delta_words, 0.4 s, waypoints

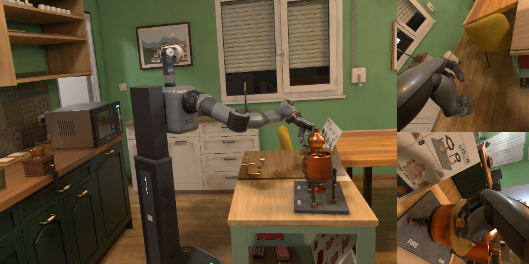R 508 459 1775, -14 85 -51, 97 0 -26, 22, tips 17 26 124, 25 65 125, 6 66 125, -13 41 59. L -42 408 2620, 0 100 0, -81 0 -59, 17, tips 17 -23 108, 26 -69 109, 6 -44 75, -13 -40 67. Base. Camera 1464, -2 20 98, 100 8 0

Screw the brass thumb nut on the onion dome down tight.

R left 3 up 2 near 1 tipaway 2 ccw 40 tipleft 1 open 5t500499500i500504500m500503500r500499502 L near 1 tipaway 0t500501500i500500500m500500500r500500499 B500500500
